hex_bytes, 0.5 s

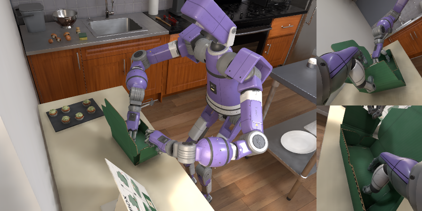R -78 905 921, -1 100 -1, -18 -1 -98, 55, tips 12 9 124, 21 77 125, 4 79 125, -12 80 122. L 9 810 781, -39 84 37, 64 54 -55, 29, tips 16 -17 107, 16 -77 108, 7 -44 75, -10 -40 66. Base. Camera 1772, 3 60 80, 100 -5 0

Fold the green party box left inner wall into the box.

8008008008008008009648008008008008008008008008008008008008AC5D39A67037EF7EFB568008008008008008007F28027F8800800800800803803
